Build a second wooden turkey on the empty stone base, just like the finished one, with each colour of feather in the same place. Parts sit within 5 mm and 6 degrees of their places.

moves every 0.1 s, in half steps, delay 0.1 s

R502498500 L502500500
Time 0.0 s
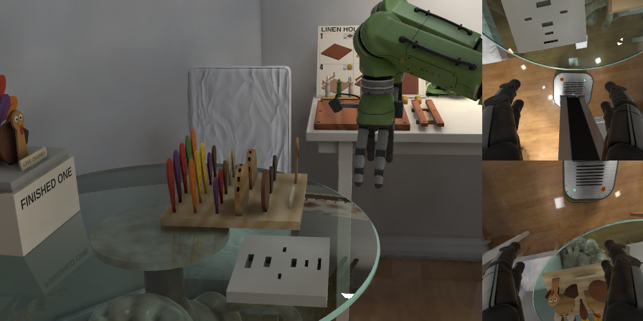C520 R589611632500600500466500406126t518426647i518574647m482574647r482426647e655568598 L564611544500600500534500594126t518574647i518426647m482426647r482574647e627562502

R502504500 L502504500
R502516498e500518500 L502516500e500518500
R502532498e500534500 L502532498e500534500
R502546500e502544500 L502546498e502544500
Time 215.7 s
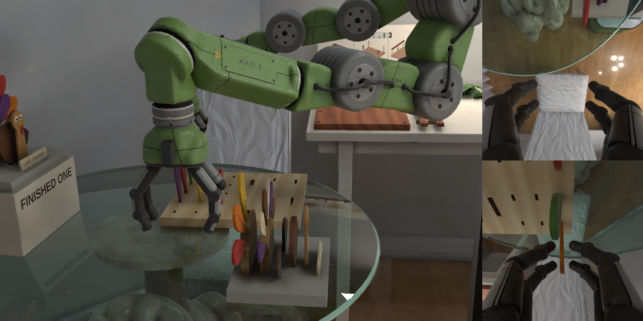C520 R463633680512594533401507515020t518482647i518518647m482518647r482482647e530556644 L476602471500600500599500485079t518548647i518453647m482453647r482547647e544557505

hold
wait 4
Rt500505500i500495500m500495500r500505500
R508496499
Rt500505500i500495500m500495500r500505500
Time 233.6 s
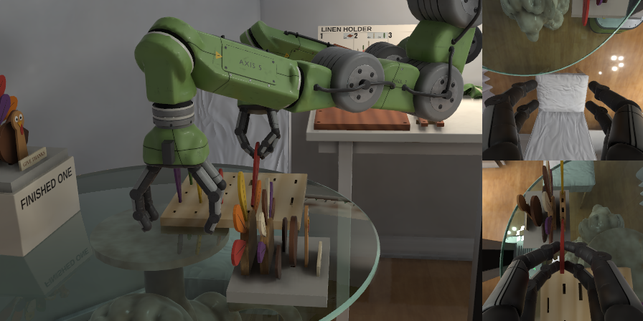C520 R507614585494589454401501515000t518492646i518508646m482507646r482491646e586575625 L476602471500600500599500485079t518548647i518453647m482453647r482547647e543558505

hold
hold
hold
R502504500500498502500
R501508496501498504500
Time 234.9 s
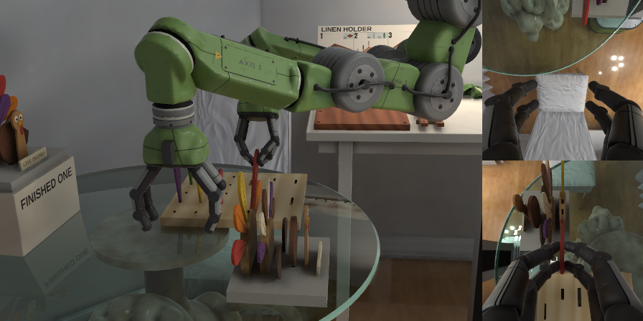C520 R507617582493589454401499514000t518492646i518508646m482507646r482491646e586577624 L476602471500600500599500485079t518548647i518453647m482453647r482547647e543558505

R501506492
R501506494
R501506494
R501506494
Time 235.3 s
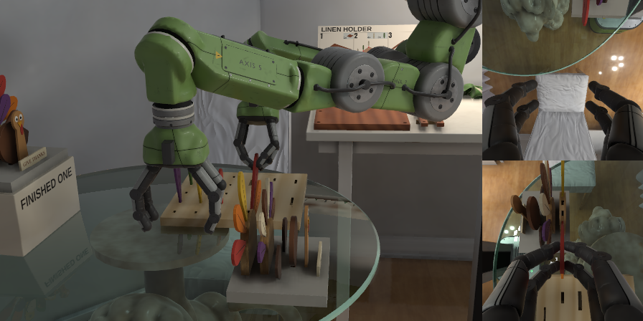C520 R507619580493589454401499514000t518492646i518508646m482507646r482491646e586578624 L476602471500600500599500485079t518548647i518453647m482453647r482547647e543558505

R501506494
R501506494
hold
hold
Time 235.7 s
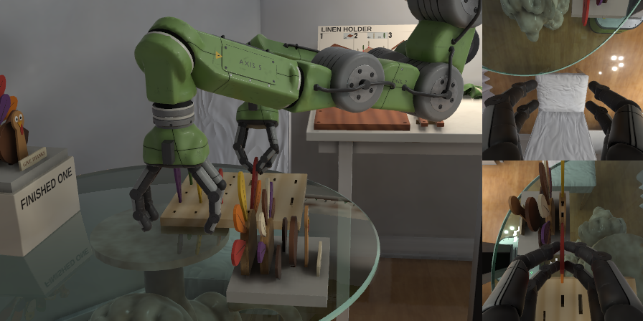C520 R506620578493589454401499514000t518492646i518508646m482507646r482491646e586578623 L476602471500600500599500485079t518548647i518453647m482453647r482547647e543558505

hold
Rt500510496i500486494m500486494r500515493
R502498502t500503499i500495498m500495498r500505498
Rt500499500i500501500m500501500r500499500
Rt500499500i500501500m500501500r500499500
Rt500498500i500501500m500501500r500498500
Rt500498500i500502500m500502500r500498500
Rt500494500i500506500m500507500r500495500
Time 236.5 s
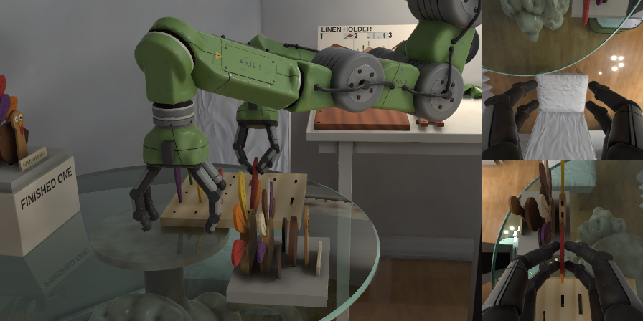C520 R506620578493589454401499514005t518489646i518510647m482509647r482488647e586578623 L476602471500600500599500485079t518548647i518453647m482453647r482547647e543558505

R503498504t500494500i500507500m500508500r500494500
R504488514
R508476527t500498500
R509464541
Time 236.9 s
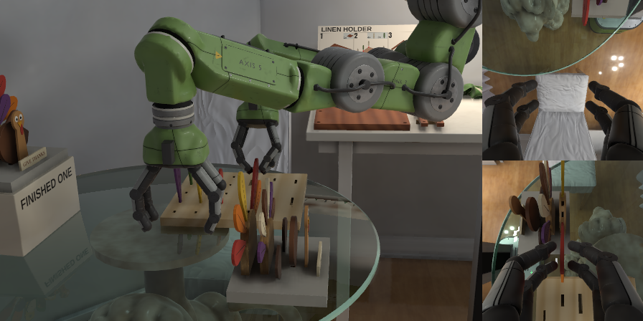C520 R506619579492589454401499514017t518483646i518516647m482516647r482483647e586578624 L476602471500600500599500485079t518548647i518453647m482453647r482547647e543558505

R508458547
R497460551504500499500
R485466552510500497500
R473474554520500495500
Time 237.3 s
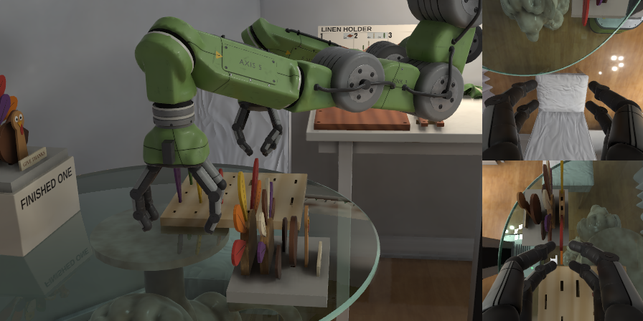C520 R507611588492589455401498514019t518482646i518518647m482518647r482482647e587574626 L477602471500600501599500485079t518548647i518453647m482453647r482547647e543558505

R467480555527500494500
R463486559531500494500
R460492562535500493500
R458498564538500495500
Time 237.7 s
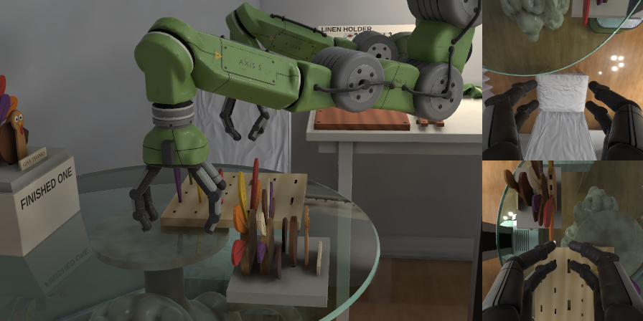C520 R500607600496596471401500513019t518482646i518518647m482518647r482482647e577568625 L476602471500600500599500485079t518548647i518453647m482453647r482547647e543558505

R456504564538500495500
R454510563538500495500
R451514559538500495500
R451520555538500495500
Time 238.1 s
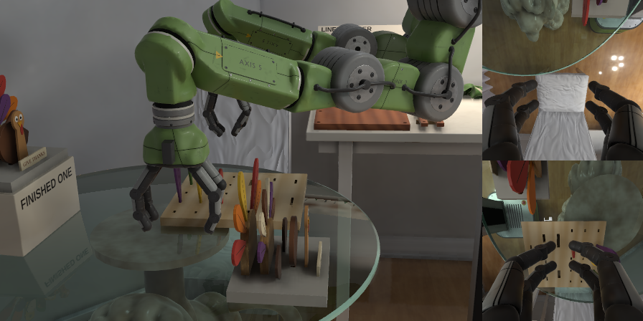C520 R490608614501600497401501513019t518482646i518518647m482518647r482482647e565563624 L476602471500600500599500485079t518548647i518453647m482453647r482547647e544558505

R450524551538500495500
R451528543534500496500
R454528534528500496500
R459528526520500499500
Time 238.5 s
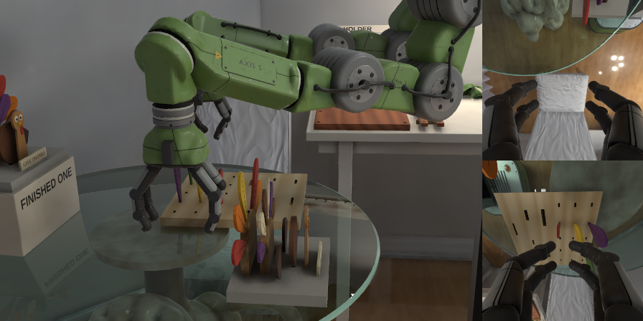C520 R479613626506597523401503514019t518482646i518518647m482518647r482482647e551563621 L476602471500600500599500485079t518548647i518453647m482453647r482547647e544558505

R466528519512498500500
R479526511
R491524505
R498514502501500504500
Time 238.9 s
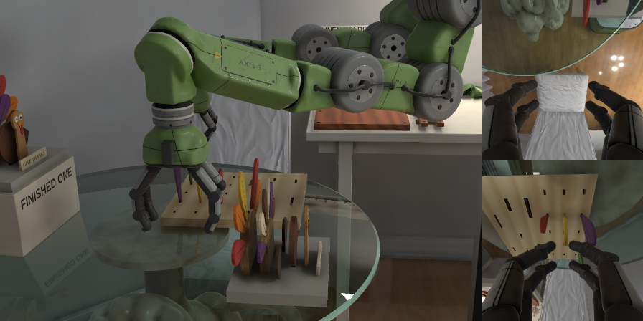C520 R471619630508594533401504514019t518482646i518518647m482518647r482482647e543563620 L476602471500600500599500485079t518548647i518453647m482453647r482547647e544558505

hold
R504500499
Re494524499
hold
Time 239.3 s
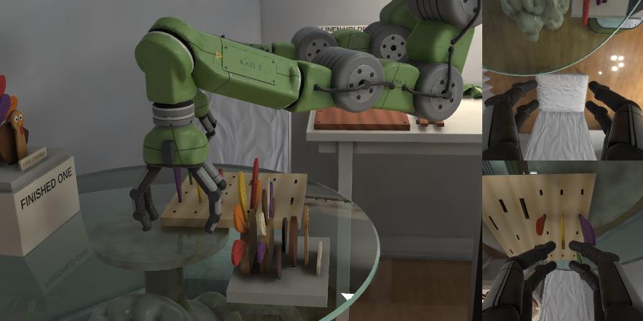C520 R471621630507594534401502514019t518482646i518518647m482518647r482482647e543564620 L476602471500600500599500485079t518548647i518453647m482453647r482547647e544558505

Re492518499
hold
hold
R502510502500502498500
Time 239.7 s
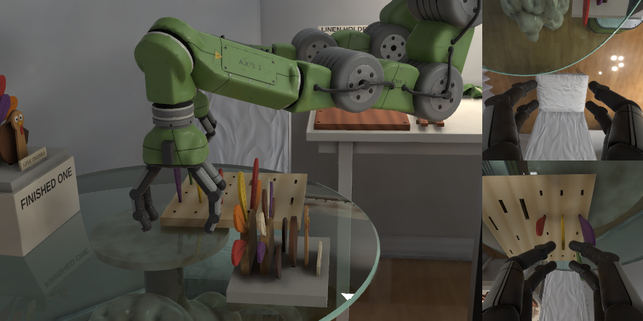C520 R471621630507594533401502514019t518482646i518518647m482518647r482482647e544565620 L476602471500600500599500485079t518548647i518453647m482453647r482547647e544558505

R502524502
R502538502
R502544502
R502538502
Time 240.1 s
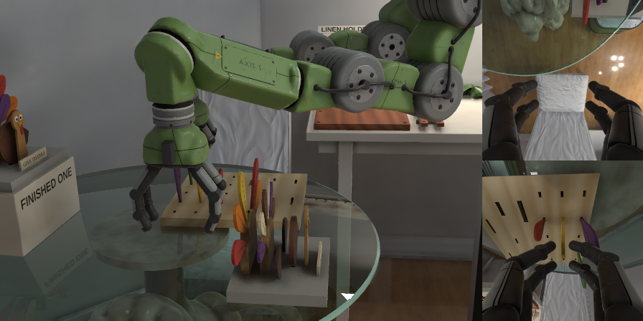C520 R471627630508594533401503515019t518482646i518518647m482518647r482482647e543566619 L476602471500600500599500485079t518548647i518453647m482453647r482547647e544558505

R502528502
hold
R504504501
hold
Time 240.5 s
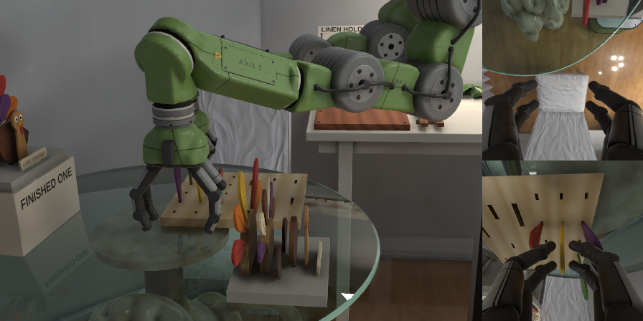C520 R471632630508594533401503515019t518482646i518518647m482518647r482482647e542568619 L476602471500600500599500485079t518548647i518453647m482453647r482547647e544558505

hold
Rt500503500i500497500m500496500r500503500
Rt500505500i500495500m500494500r500505500
Ri500495500m500494500r500505500
Rt500505500i500495500m500494499r500505500
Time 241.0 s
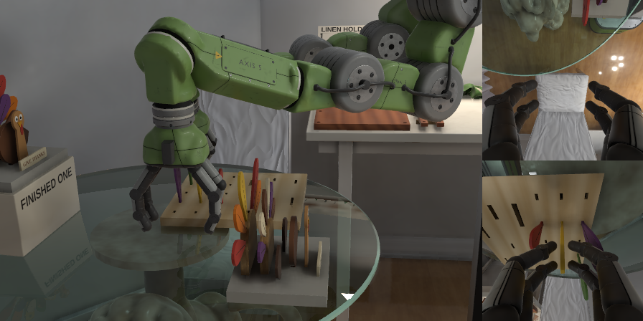C520 R471632630508594533401503515014t518485646i518515647m482515647r482484647e543569620 L476602471500600500599500485079t518548647i518453647m482453647r482547647e544558505

Rt500505500i500495500m500494499r500505500
Rt500505500i500495500m500494500r500505500
Rt500505500i500494500m500495500r500506500
Rt500503499i500495498m500496498r500505498
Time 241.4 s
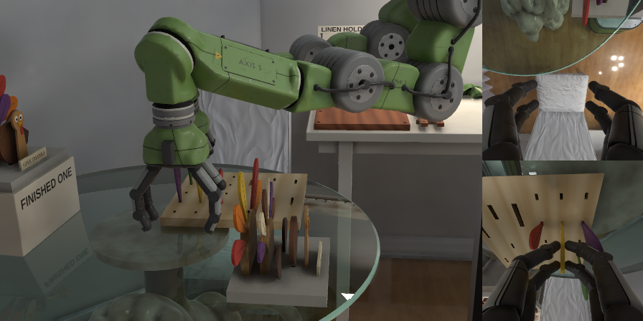C520 R471632630508594533401503515004t518491647i518510647m482509647r482489647e543569620 L476602471500600500599500485079t518548647i518453647m482453647r482547647e544558505

Rt500507496i500487494m500488494r500513494
Rt500512493i500481489m500481489r500519489
R502496502t500513493i500481490r500519490
R502482502m500481490
